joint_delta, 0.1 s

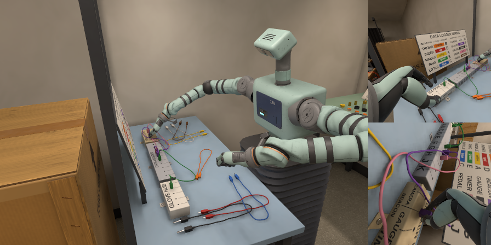R joints 39 77 -47 86 84 -23 -49, 589 -449 883, 57 -40 -72, 53 84 -4, 3, tips 11 28 104, 14 48 105, 6 38 53. L joints 30 101 -29 124 133 -24 14, 439 243 1057, 1 -64 -77, -95 25 -21, 14, tips 13 -20 104, 13 -58 105, 5 -36 62. Torso joints 248. Base. Camera 768 889 1535, -26 -88 -40, -95 30 -5

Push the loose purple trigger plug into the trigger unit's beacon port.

R502505502508492493515497t509534481i507468480m500500500 L497503503502504502496501t500500500i500500500m500500500 B500500500
